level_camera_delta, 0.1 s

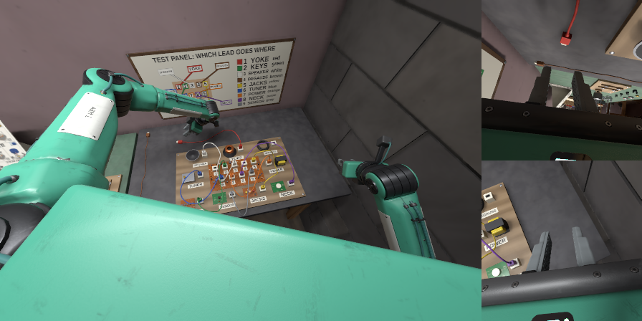R 385 499 305, 14 71 69, 99 -10 -10, 30. L -290 637 583, -73 68 3, 4 9 -100, 30. Base. Camera 737, 0 85 53, 100 0 0

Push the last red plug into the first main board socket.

R499500500 L487528505492511508500 B500500500
